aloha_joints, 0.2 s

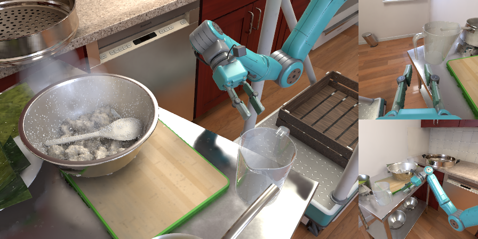R joints 11 23 105 70 -104 -53, 884 101 986, 19 89 -41, 98 -21 0, 30. Camera 1488 477 1580, -51 -54 -68, -74 68 2
[0.196, 0.407, 1.839, 1.228, -1.815, -0.932, 0.31]

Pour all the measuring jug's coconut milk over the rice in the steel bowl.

[0.217, 0.373, 1.905, 1.215, -1.787, -0.886, 0.31]
